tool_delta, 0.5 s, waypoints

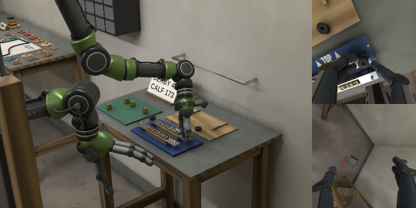R -99 659 1033, 67 74 -8, 74 -67 -9, 126, tips 0 -75 146, 12 74 147, -12 74 147. L 77 840 1590, -1 100 1, 11 2 -99, 32, tips 0 25 145, 12 -24 147, -12 -24 146. Base. Camera 888, -2 41 91, 100 4 0

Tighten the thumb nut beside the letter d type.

R500500500i500500500m500500500 L500500500499499355491t500495500i500505500m500505500 B500500500
